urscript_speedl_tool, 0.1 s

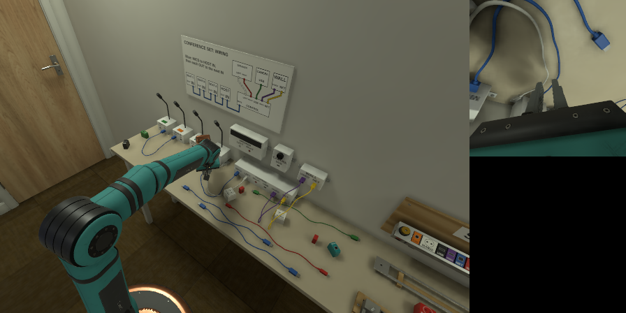R -103 820 821, -10 93 36, -96 0 -26, 18. Base. Camera 880, 3 65 76, 100 -5 0

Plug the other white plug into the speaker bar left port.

speedl(in_tool([0.000, 0.000, 0.000, 0.00, 0.00, 0.00]), a=5)
rq_move(213)
set_base([0.000, 0.000, 0.00])
